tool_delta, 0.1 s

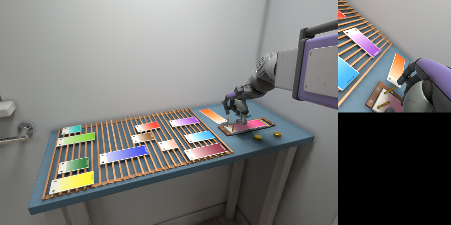R 213 343 621, 0 100 0, -34 0 94, 25, tips 16 17 106, 16 79 105, 7 36 86, -9 31 78, -19 32 70. Base. Camera 396, 0 45 89, 100 1 0

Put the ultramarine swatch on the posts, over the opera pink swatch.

R562499497500500500501t500500500i499500500m500500500r500500499l501501500 B500500500
